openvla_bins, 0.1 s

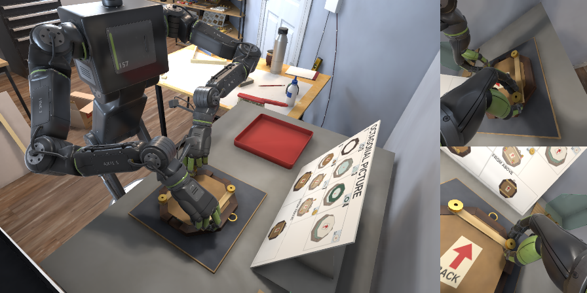R -45 192 668, -4 76 64, 88 33 -35, 28, tips 15 25 125, 24 68 126, 7 68 125, -10 41 64, -22 39 59. L -86 65 819, -3 77 64, 25 -62 75, 28, tips 15 -25 124, 23 -68 125, 6 -68 125, -10 -40 62, -22 -40 55. Base. Camera 632, 4 -77 -64

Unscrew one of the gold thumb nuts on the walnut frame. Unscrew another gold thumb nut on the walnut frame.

128 128 128 126 148 145 75 128 128 128 128 128 128 128 128 128 128 128 128 128 128 128 128 128 128 126 149 146 73 128 128 128 128 128 128 128 128 128 128 128 129 128 128 128 128 128 128
